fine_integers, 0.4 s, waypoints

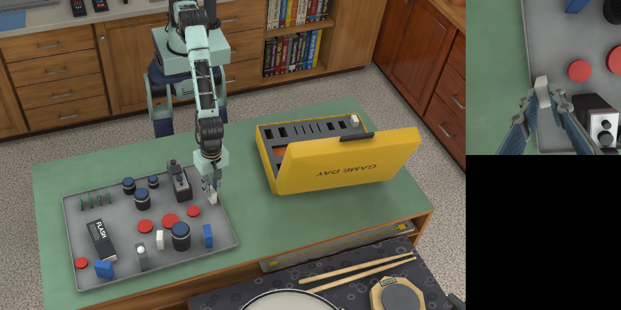R 673 -91 952, 0 0 -100, 20 -98 0, 19. Base. Camera 1698 -393 2294, -63 23 -74, 32 95 2
67337,-9118,95233,-31238,-3215,8,1901,0,0,0

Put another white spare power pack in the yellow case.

64718,-4616,100252,-31293,-2690,20,1024,-1,1,0
